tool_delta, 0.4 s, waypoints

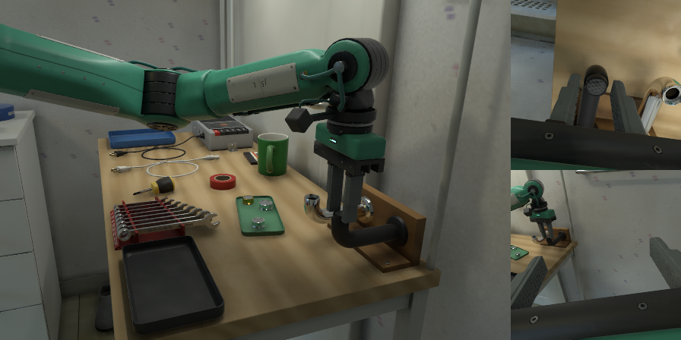R -107 33 17, 74 7 67, 68 -8 -73, 110. L 132 253 570, -1 100 0, -36 0 93, 33. Camera 354, 0 32 95, 100 -1 0

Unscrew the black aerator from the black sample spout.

R500500500500500500500 L501500500500500500467
